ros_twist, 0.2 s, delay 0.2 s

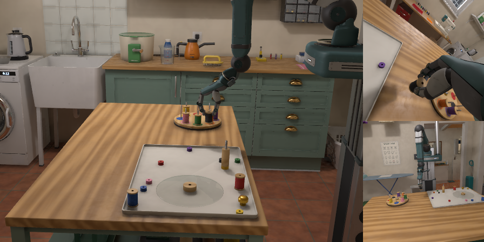R 490 -101 991, 0 0 -100, 96 -26 0, 24, tips 15 27 124, 24 64 126, 7 67 125. Base. Camera 399 1516 1469, 12 -94 -31, -99 -13 2

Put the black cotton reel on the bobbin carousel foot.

twist: {linear: {x: 0.012, y: -0.227, z: 0.030}, angular: {x: -0.03, y: 0.00, z: -0.43}}
gripper: {position: 0.009}
thumb: {thumb_x: 0.000, thumb_y: 0.000, thumb_z: 0.000}
index: {index_x: 0.000, index_y: 0.000, index_z: 0.000}
middle: {middle_x: 0.000, middle_y: 0.000, middle_z: 0.000}
cmd_vel: {linear: {x: 0.000, y: 0.000}, angular: {z: 0.00}}
